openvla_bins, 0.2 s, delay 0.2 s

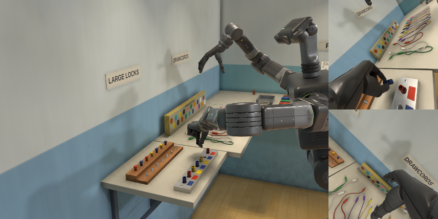R 247 -200 1592, 4 96 28, -96 -4 28, 96, tips 15 -12 123, 21 106 124, 4 106 125, -13 107 122, -28 104 102. L 151 141 1348, -8 85 52, 29 52 -81, 3, tips 16 -34 125, 16 -59 126, 7 -44 67, -10 -42 59, -22 -41 54. Base. Camera 583, -4 -96 -28

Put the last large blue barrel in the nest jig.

128 128 128 128 128 128 255 128 128 128 128 128 128 128 128 128 128 128 128 128 128 128 131 130 122 122 136 155 0 128 128 128 128 128 128 128 128 128 128 128 128 128 128 128 128 128 128
